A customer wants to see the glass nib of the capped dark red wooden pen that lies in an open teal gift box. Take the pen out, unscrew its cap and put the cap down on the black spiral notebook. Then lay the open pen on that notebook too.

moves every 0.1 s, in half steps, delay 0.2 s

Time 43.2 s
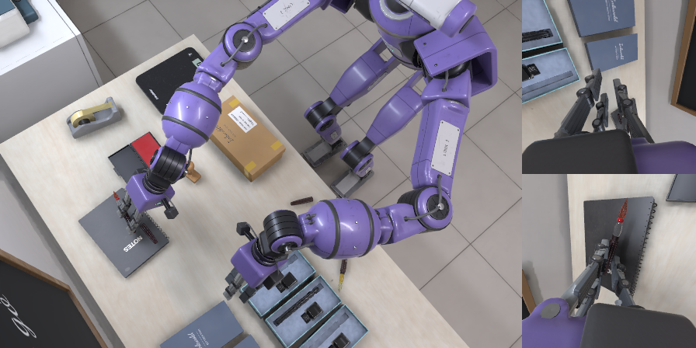C567 R433806342452583471569556546012e502738432 L502778292463587468432451446018e606742330

R500514500
R501510499
hold
R500502500
R500502500
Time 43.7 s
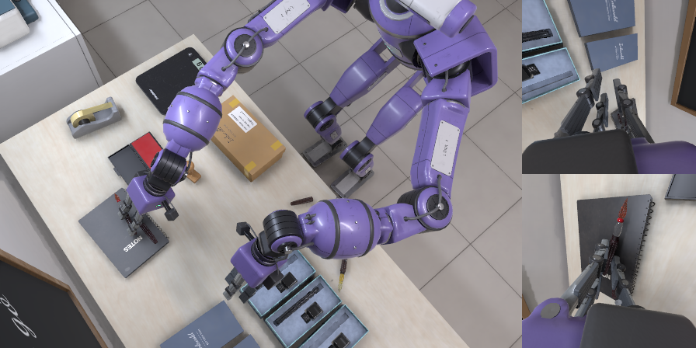C567 R432810342452583471569556546012e503741431 L502778292463587468432451446018e606742330

hold
hold
R500502500500500500510
R500502500500500500506
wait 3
R501498501
R506492503
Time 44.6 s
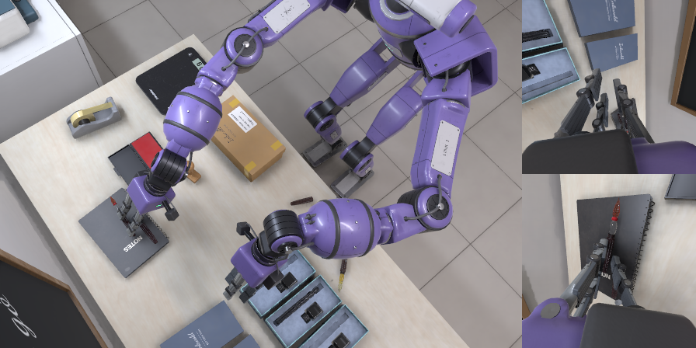C567 R432810342452583471569556545018e503741432 L502778292463587468432451446018e606742330

R510480505
R517468512
R527456526
R537446545
R545440562
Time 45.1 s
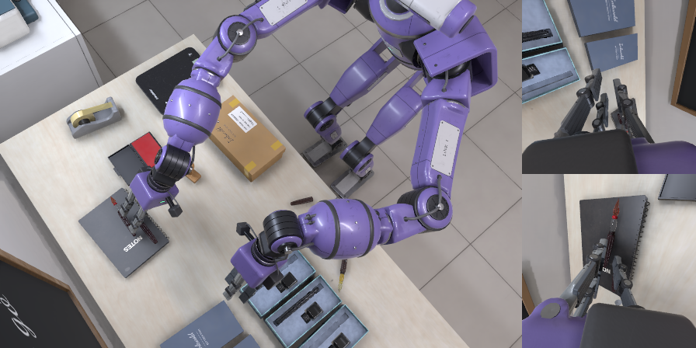C567 R436805344452583471569556545018e499735436 L502778292463587468432451446018e606742330

R548440578
R551442587
R549448591e476436594
R548452592e484440591
R547454588
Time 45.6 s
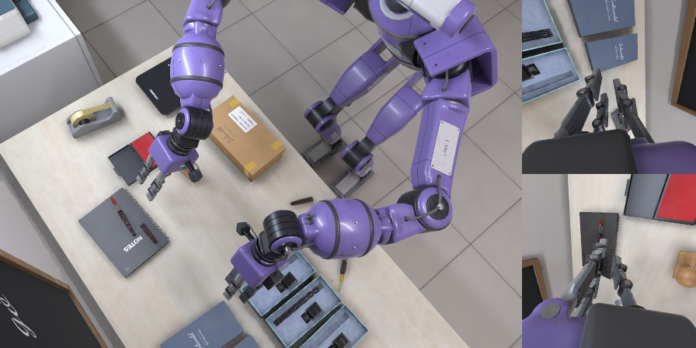C567 R450788366451582470569557545018e486712465 L502778292463587468432451446018e606742330

R540464578
R530472562
R521482546
R515488530
R505494514
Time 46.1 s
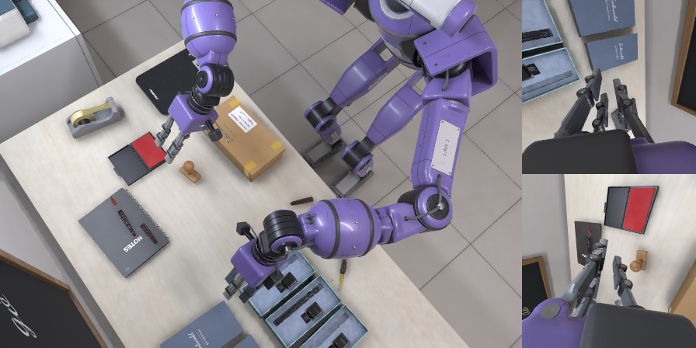C567 R460779385452582470569557545018e484703484 L502778292463587468432451446018e606742330

hold
hold
hold
hold
hold
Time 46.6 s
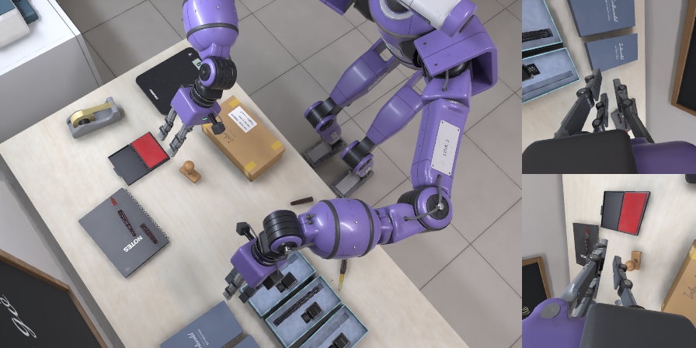C567 R460778387452583471569556545018e484703485 L502778292463587468432451446018e606742330

hold
hold
hold
hold
hold
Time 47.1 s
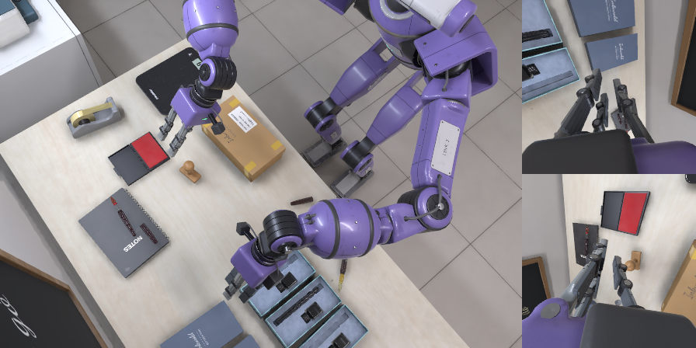C567 R460778387452583471569556545018e484703485 L502778292463587468432451446018e606742330

hold
hold
hold
hold
hold
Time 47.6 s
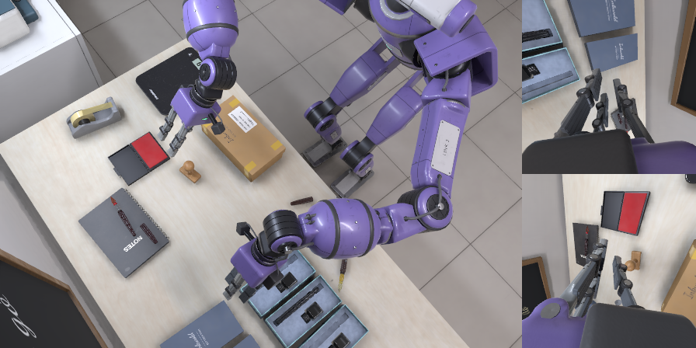C567 R460778387452583471569556545018e484703485 L502778292463587468432451446018e606742330

done
